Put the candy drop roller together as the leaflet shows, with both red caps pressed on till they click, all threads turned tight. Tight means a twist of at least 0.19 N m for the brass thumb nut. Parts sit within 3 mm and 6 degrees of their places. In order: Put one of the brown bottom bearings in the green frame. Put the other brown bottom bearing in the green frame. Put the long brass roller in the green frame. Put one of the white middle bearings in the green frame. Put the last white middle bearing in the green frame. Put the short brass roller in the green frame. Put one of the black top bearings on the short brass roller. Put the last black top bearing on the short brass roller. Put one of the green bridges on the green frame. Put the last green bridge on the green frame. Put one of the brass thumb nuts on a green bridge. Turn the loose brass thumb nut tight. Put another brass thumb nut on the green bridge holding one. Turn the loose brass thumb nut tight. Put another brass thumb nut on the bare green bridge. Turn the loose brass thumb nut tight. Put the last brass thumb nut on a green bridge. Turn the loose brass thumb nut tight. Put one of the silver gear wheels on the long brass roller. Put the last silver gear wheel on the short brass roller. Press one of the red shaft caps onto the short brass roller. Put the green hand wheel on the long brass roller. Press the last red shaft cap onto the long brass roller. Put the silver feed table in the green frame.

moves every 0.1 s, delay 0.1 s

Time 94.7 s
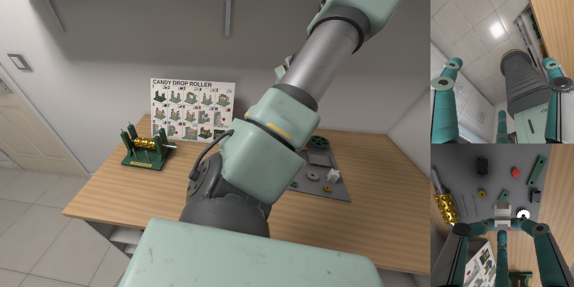C542 R552607381500600501432501427019t500479646i518511646m491505642e556496333 L393537245500600500518500598142t500582647i571459647m429459647e414497181 E420542

R429487502501477501500e467487513
R428487502501477500500e467489514
R429488503501477500500e466492514
R428488503501477500500e466493515
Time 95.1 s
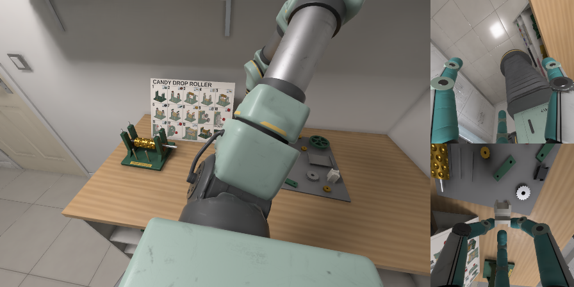C542 R529603383500600502452502412019t500479646i518511646m491505642e545491337 L393537245500600500518500598142t500582647i571459647m429459647e414497181 E420542

R429488503501477501500
R428487503501477501500
R429487502501477501500
R429487502501477500500
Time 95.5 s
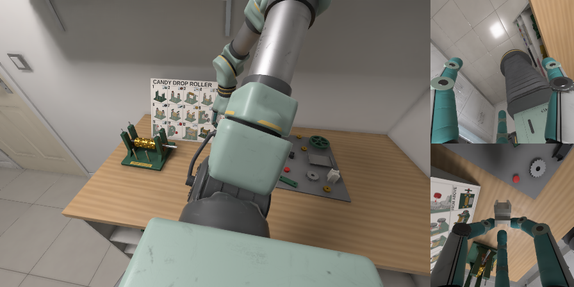C542 R505600384499600503477503403019t500479646i518511646m491505642e534489341 L393537245500600500518500598142t500582647i571459647m429459647e414497180 E420542

R429487502501478500500
R428487503502478500500
R428488503502477500500
R428488503501477500500
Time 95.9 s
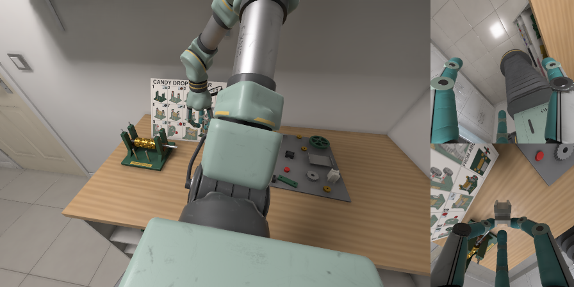C542 R482596385499600504502504400019t500479646i518511646m491505642e522489345 L393537245500600500518500598142t500582647i571459647m429459647e415497180 E420542

R429487502501477500500
R429487502501477500500
R429487502502477500500
R429487502502477500500
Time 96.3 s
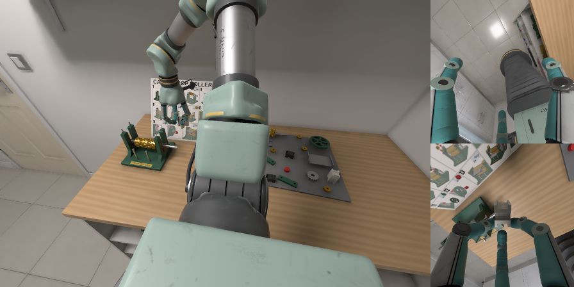C542 R459592386499600505527505404019t500479646i519511646m491505642e509491350 L394537245500600500518500598142t500582647i571459647m429459647e415497180 E420542

R429487502501478500500
R429487502501477500500
R429487503501477500500
R428487502502477500500
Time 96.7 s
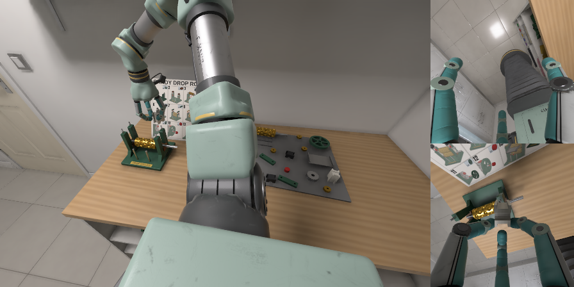C542 R436589387499600506551506414019t500479646i519511647m491505642e494495353 L394537245500600500518500598142t500582647i571459647m429459647e415497180 E420542

R429488502502477500500e443526502
R430495502502477500500e441532500
R435504502501478500500e442536499
R452517501501484500500e452534499
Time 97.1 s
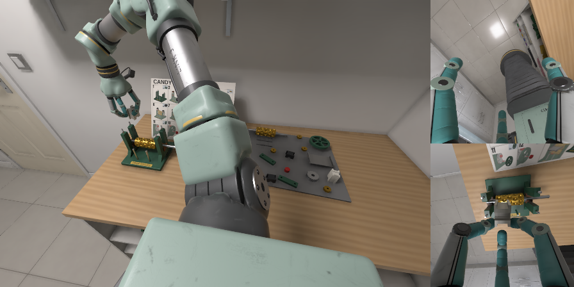C542 R413586389498600507571507430019t500479646i519511647m491505642e476502353 L394537245500600500518500598142t500582647i571459647m429459647e415497180 E420542

R471524500
R489520499
R498511499
hold
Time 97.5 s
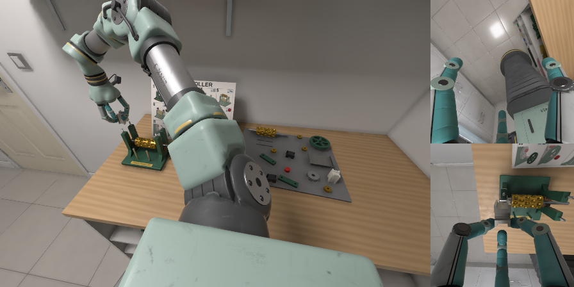C542 R403593389498600507578507438019t500479646i519511647m491505642e465511353 L394537245500600500518500598142t500582647i571459647m429459647e416497180 E420542

hold
hold
Ri493490495
hold
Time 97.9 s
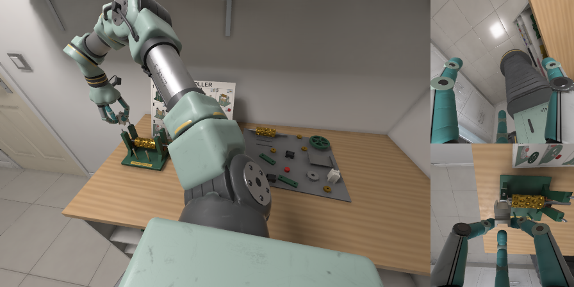C542 R402593389497600508578507438019t500479646i519511647m491505642e464511353 L394537245500600500518500598142t500582647i571459647m429459647e415497180 E420542

hold
hold
hold
hold
R502498498
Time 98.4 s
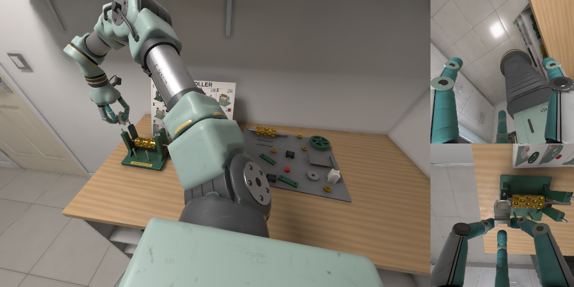C542 R402593389497600508578507438019t500479646i518511646m491505642e464511353 L394537245500600500518500598142t500582647i571459647m429459647e415497180 E420542

R502497497
hold
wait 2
R501503499498502498500
R500508499496503496500t500506497i494491496m499501500
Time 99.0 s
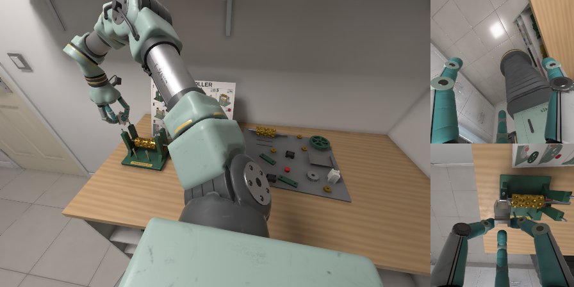C542 R403593389497600508578507438019t500479646i518511646m491505642e464511353 L394537245500600500518500598142t500582647i571459647m429459647e415497180 E420542

R500516499496503496500
R500519498497502498500t500506498
R501515498i495492497m499501501
hold
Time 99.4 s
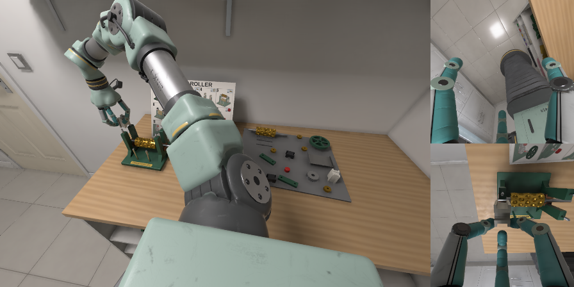C542 R402597389501600504577502436020t500479646i518510646m490506642e461515353 L394537245500600500518500598142t500582647i571459647m429459647e415497180 E420542

hold
hold
hold
hold
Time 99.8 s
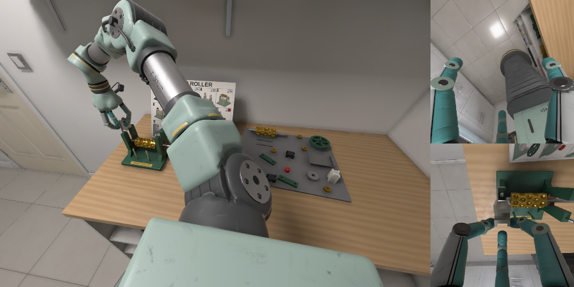C542 R402600389501600503576502435021t500479646i519510646m489506643e460516354 L394537245500600500518500598142t500582647i571459647m429459647e415497180 E420542

hold
hold
R501499499
R501500499501501501500
R501503499
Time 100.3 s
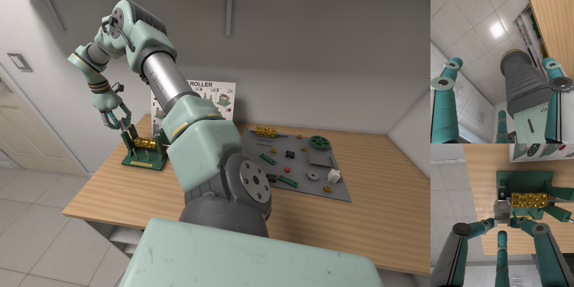C542 R402600389501600503576502435021t500479646i519510646m489506643e461516354 L394537245500600500518500598142t500582647i571459647m429459647e415497180 E420542

R501505499
R501507499
R501508499
R502509498
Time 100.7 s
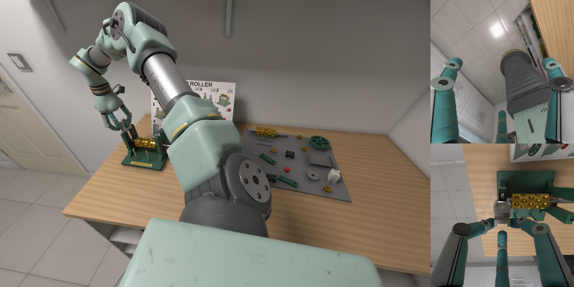C542 R402602389500600504576503435021t500479646i519510646m489506643e460517354 L394537245500600500518500598142t500582647i571459647m429459647e415497180 E420542

R502508498
hold
R501501498500500500500
R501499498
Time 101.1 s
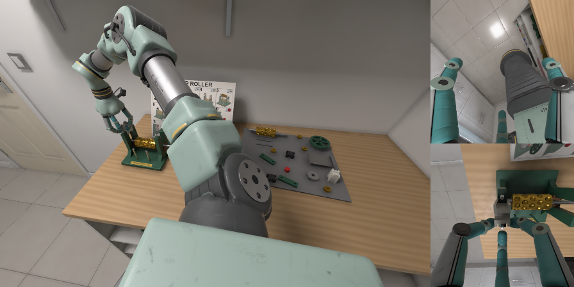C542 R402605389500600504576503435021t500479646i519510646m489506643e460518355 L394537245500600500518500598142t500582647i571459647m429459647e415497180 E420542

hold
hold
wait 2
Rt500504498i496494497m498501500
R502498499t500503499i497495498m497501501
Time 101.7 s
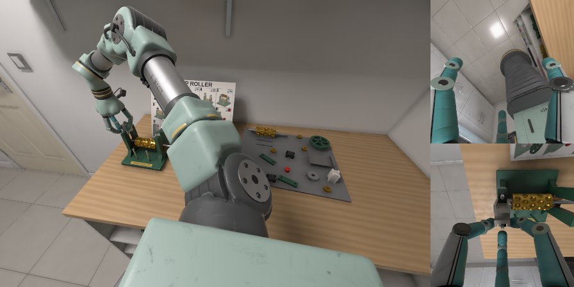C542 R402605389500600504576502435021t500479646i519510646m489506643e460519355 L394537245500600500518500598142t500582647i571459647m429459647e415497180 E420542

Ri498496499m496502502
Rt500503499i498497499
Rt500502499
Rm498501500
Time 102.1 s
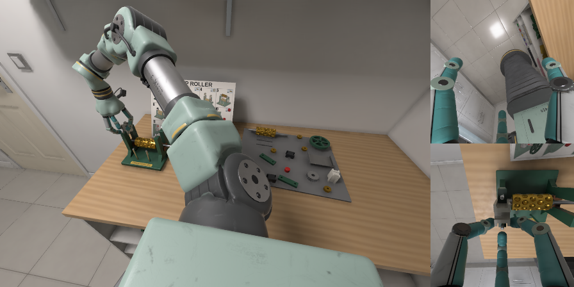C542 R402605389500600504576502435024t500478646i519511647m486508645e460519355 L394537245500600500518500598142t500582647i571459647m429459647e415497180 E420542

hold
Rm499501500
Ri498498499
hold
R501500498
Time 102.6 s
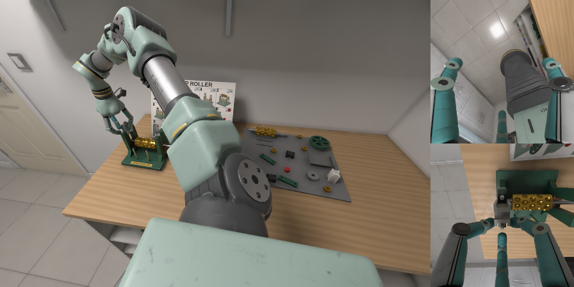C542 R402605389500600504576502435026t500478646i520511647m484509645e460519355 L394537245500600500518500598142t500582647i571459647m429459647e415497180 E420542

R500505498
R500510498m499500501
R500513499
R500515499
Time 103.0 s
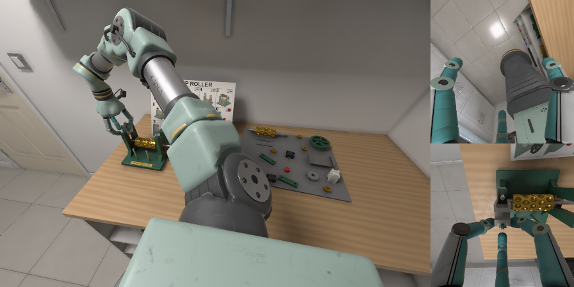C542 R402607389500600504576502435026t500478646i520511647m484509645e459520355 L394537245500600500518500598142t500582647i571459647m429459647e415497180 E420542

R500518499
R500519499
R500518499
R500515499
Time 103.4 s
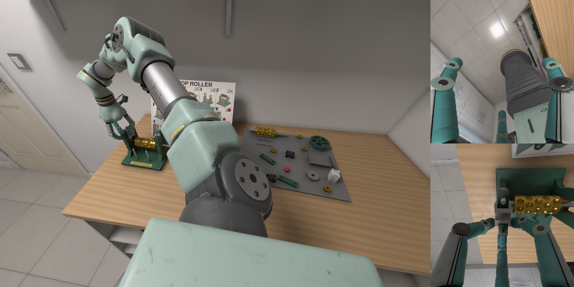C542 R402613389500600504576502435026t500479646i520512647m483509646e458523355 L394537245500600500518500598142t500582647i571459647m429459647e415497180 E420542

R500511498
R500508498t500501500
hold
hold
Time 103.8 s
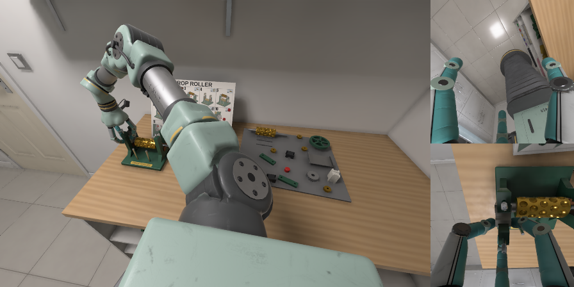C542 R401618389500600504576502435026t500479646i520512647m483509646e456526356 L394537245500600500518500598142t500582647i571459647m429459647e415497180 E420542

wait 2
Ri499498499
Ri499500500
Rt500498500i501501500m499501500
Rt500496500i502501500m497502500
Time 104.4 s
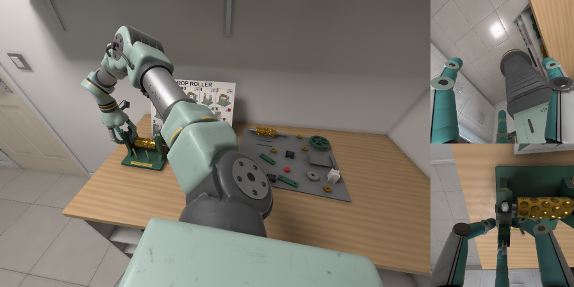C542 R401618389500600504576502434027t500480646i520513647m483509646e456526356 L394537245500600500518500598142t500582647i571459647m429459647e415497180 E420542

Rt500495500i504501500m496502500
hold
Rm498501500
Ri500499499m498501500
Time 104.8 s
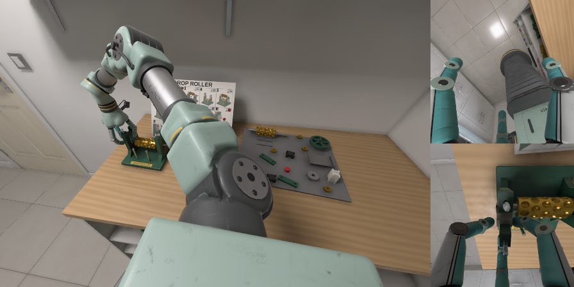C542 R401618389500600504576502435035t500475646i524515647m480511646e457526356 L394537245500600500518500598142t500582647i571459647m429459647e415497180 E420542

R502492499t500499500m498502500
R502481498i499499500
R502468498
R501457498
R501453498t500499501m498501501
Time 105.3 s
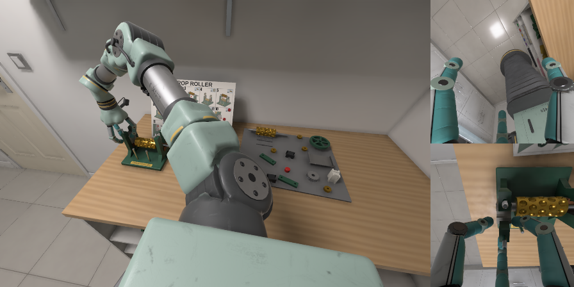C542 R401614389500600504576503435037t500474646i523514647m478513646e458524355 L394537245500600500518500598142t500582647i571459647m429459647e415497180 E420542

R501456498
R502466498t500499500
Ri501500500
R501490499
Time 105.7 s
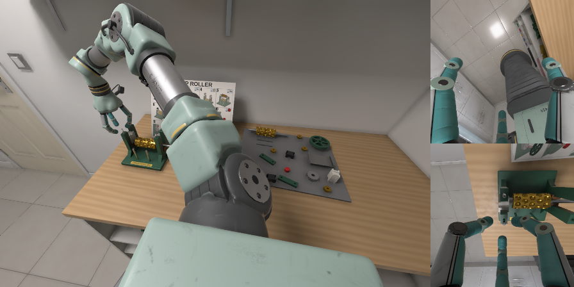C542 R401601389500600504576503435038t500473647i523514647m476514647e460517354 L394537245500600500518500598142t500582647i571459647m429459647e415497180 E420542

hold
R501498499
hold
R502497498
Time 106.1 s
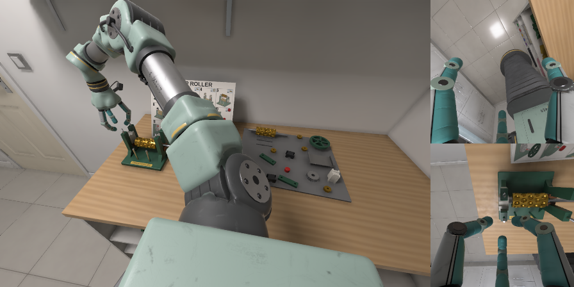C542 R401599389500600504576502435039t500472646i524514647m476514647e460516353 L394537245500600500518500598142t500582647i571459647m429459647e415497180 E420542

R505486498
R511476498
R529472496500502500500
R549478495499504500500
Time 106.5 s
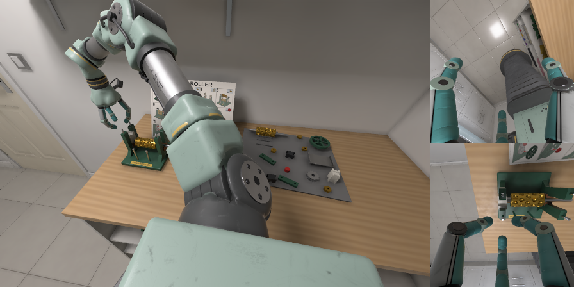C542 R403595389500600504576503435039t500472646i524514647m476514647e461514353 L394537245500600500518500598142t500582647i571459647m429459647e416497180 E420542

R566491493499505500500
R573501493499505500500
R574508492499505500500
R573510492499505500500
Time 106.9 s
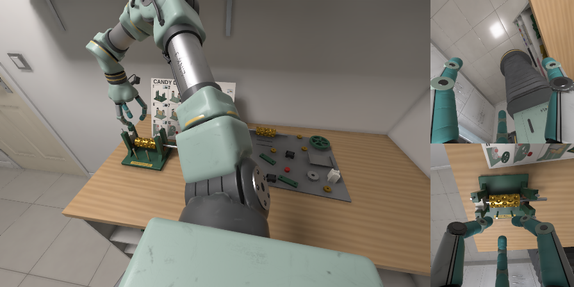C542 R422592388500600503572503431039t500472646i524514647m476514647e478505356 L394537245500600500518500598142t500582647i571459647m429459647e415497180 E420542

R573511492499506500500
R573511491499505499500
R573510491499505499500
R574510491499505499500
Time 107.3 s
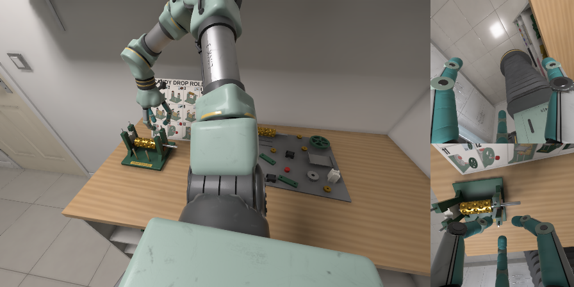C542 R445596386499600502568502427039t500472646i524514647m476514647e499501358 L394537245501600500518500598142t500582647i571459647m429459647e415497180 E420542

R574510492499505499500
R574511493499506499500
R573511493499505499500
R573511493500505500500
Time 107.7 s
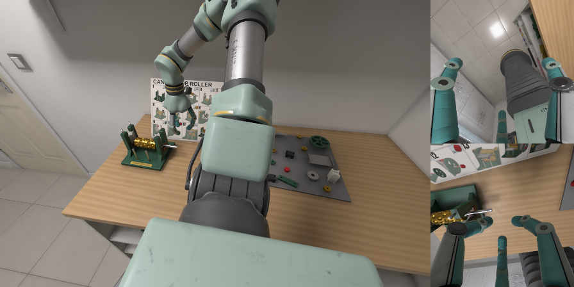C542 R469600384500600501563501423039t500472646i524514647m476514647e517499356 L394537245500600500518500598142t500582647i571459647m429459647e415497180 E420542

R572513492500505500500
R569519492500506500500
R557533493499505499500
R543545495
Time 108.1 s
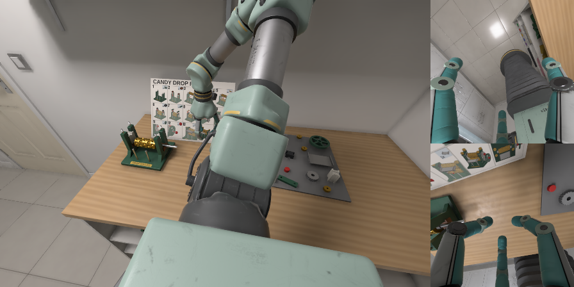C542 R493607382499600501558501419039t500472646i524514647m476514647e533498350 L393537245500600500518500598142t500582647i571459647m429459647e414497180 E420542

R525549497
R512543499
R504528499
hold
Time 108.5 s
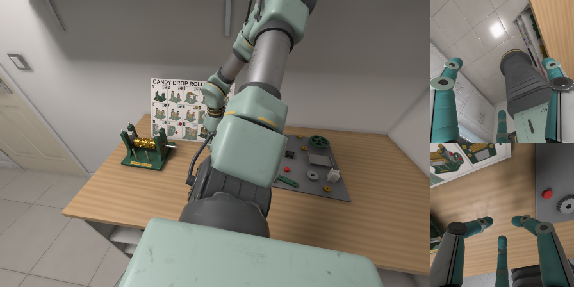C542 R499620381500600500557500418039t500472646i524514647m476514647e533503354 L393537245500600500518500598142t500582647i571459647m429459647e414497180 E420542

hold
hold
hold
hold
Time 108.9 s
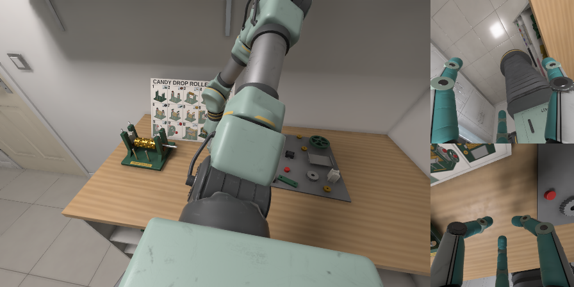C542 R500622381500600500557500418039t500472646i524514647m476514647e531505356 L393537245500600500518500598142t500582647i571459647m429459647e415497180 E420542

hold
hold
R500499500
R500499500
R500499500
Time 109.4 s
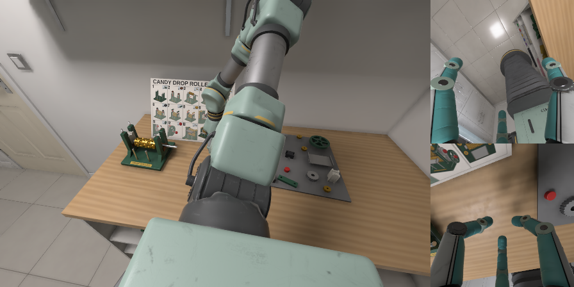C542 R500623381500600500557500418039t500472646i524514647m476514647e531505356 L393537245500600500518500598142t500582647i571459647m429459647e415497180 E420542

hold
hold
B499501500
B494501501
B485502501
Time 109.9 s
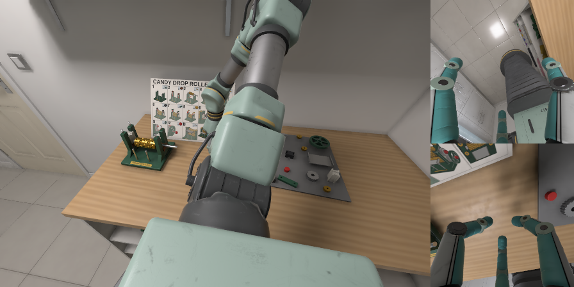C542 R499623382500600500557500418039t500472646i524514647m476514647e531506356 L393537245500600500518500598142t500582647i571459647m429459647e415497180 E420542

B475502500
B466504499
B458504500
B450505500
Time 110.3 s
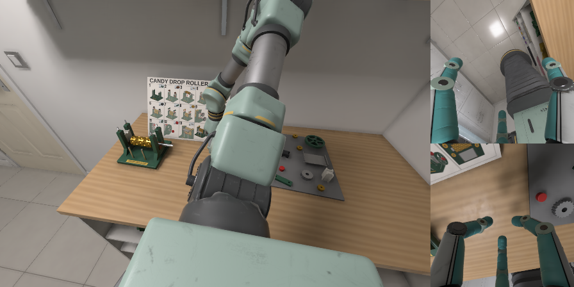C542 R501623381501600500557500418039t500472646i524514647m476514647e534505356 L394537245501600500517500598142t500582647i571459647m429459647e417497179 E420542

B443506500
B437507500
B432508500
B428508500
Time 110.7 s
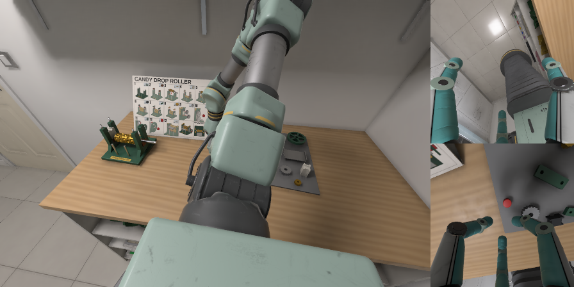C542 R500623381500600500557500418039t500472646i524514647m476514647e532505356 L394537245500600500518500598142t500582647i571459647m429459647e415497180 E420542

B425508500
B423508500
B423508500
B424508500
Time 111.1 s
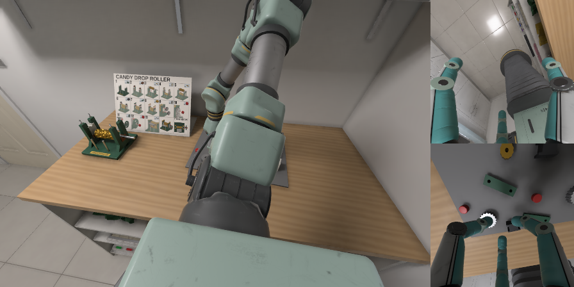C542 R500623382500600500557500418039t500472646i524514647m476514647e532505357 L394537245500600500518500598142t500582647i571459647m429459647e415497180 E420542

B426508501
B429508500
B434507500
B440506500
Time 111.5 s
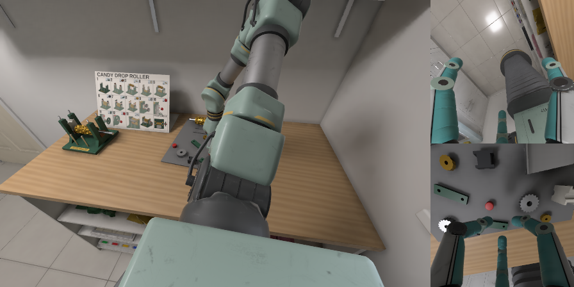C542 R499623382500600500557500418039t500472646i524514647m476514647e531506357 L393537245500600500518500598142t500582647i571459647m429459647e414497180 E420542

B446506500
B453505500
B460504500
B469503500
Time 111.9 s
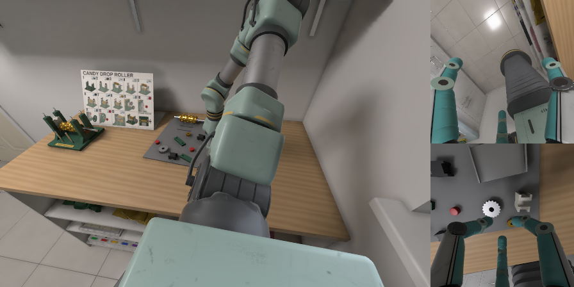C542 R499623382500600500557500418039t500472646i524514647m476514647e530506357 L393537245500600500518500598142t500582647i571459647m429459647e413497181 E420542

B479503500
B489501500
hold
hold
